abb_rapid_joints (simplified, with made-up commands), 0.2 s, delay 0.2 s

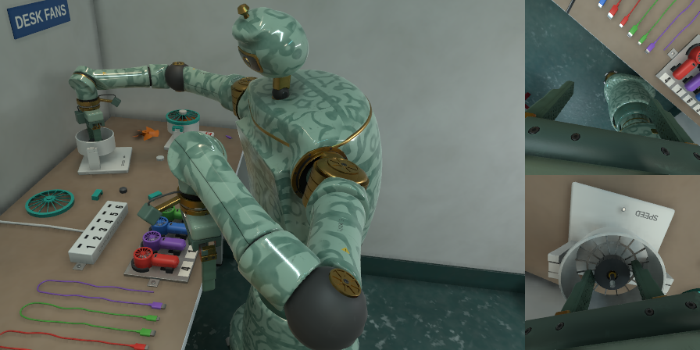R joints 99 66 -84 65 -126 108 -52, 553 -548 82, -1 1 -100, -29 96 1, 56. L joints 115 62 -78 138 -115 125 -146, 369 235 205, 0 0 -100, 0 -100 0, 110. Torso joints 191. Base. Camera 478 758 707, -33 -79 -51, -94 35 7
T_ROB_R: MoveAbsJ [98.6,66.4,-84.5,65.5,-126.0,107.5,-52.2], v10, fine, tool0;
T_ROB_R: g_MoveTo 55.8;
T_ROB_L: MoveAbsJ [115.4,62.3,-77.7,138.1,-114.8,124.9,-145.7], v10, fine, tool0;
T_ROB_L: g_MoveTo 110.0;
Set_torso [190.6];
Set_base [0.0,0.0,0.0];

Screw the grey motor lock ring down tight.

T_ROB_R: MoveAbsJ [101.7,66.5,-89.1,65.9,-123.4,105.7,-101.8], v100, fine, tool0;
